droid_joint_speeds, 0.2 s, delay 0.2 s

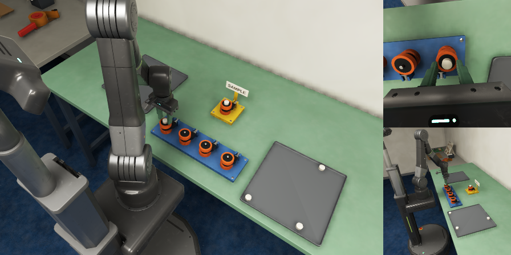R joints -31 24 121 0 36 33, 347 99 87, 0 0 -100, 2 100 0, 38. Torso joints 498. Base. Camera -233 -420 982, 52 35 -78, 57 -82 1

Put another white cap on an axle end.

[0.56, -0.24, 0.16, 0.00, 0.08, -0.56, 0.66, 0.000, 0.000, 0.000, 0.00]
